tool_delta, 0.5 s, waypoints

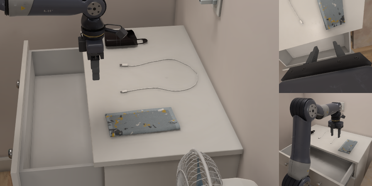R -120 778 1189, 0 100 0, 16 0 -99, 52. Camera 1897, 1 59 81, 100 -2 0

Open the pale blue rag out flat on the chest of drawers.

R631509610500500496484
